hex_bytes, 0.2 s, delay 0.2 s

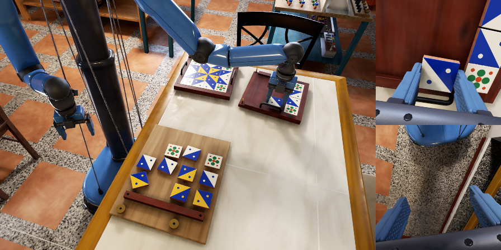R -418 771 649, 0 100 0, 98 0 21, 94. L 364 727 790, 0 100 0, 91 0 -41, 51. Base. Camera 1793, 0 74 67, 100 -1 0

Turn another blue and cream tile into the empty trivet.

8008008008008008000007E780284D800800800851800800800
